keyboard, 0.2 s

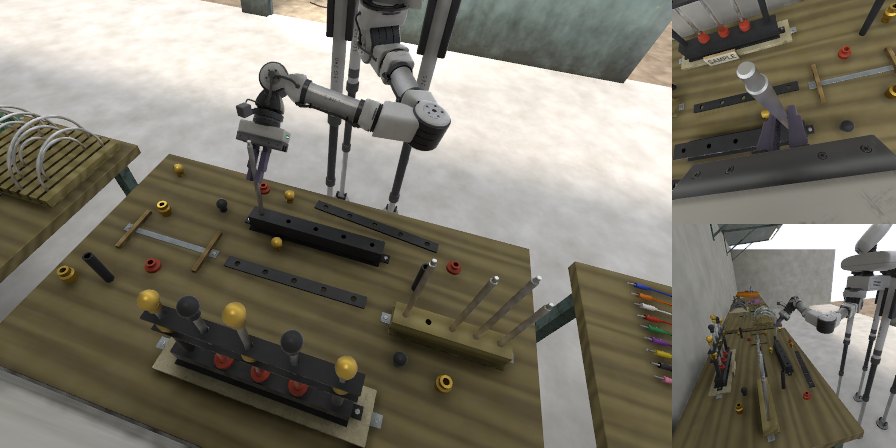R -163 549 574, -21 71 -67, -96 0 29, 12. Base. Camera 1556, 4 78 62, 100 -5 0

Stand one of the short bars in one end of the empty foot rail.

> f4 x12
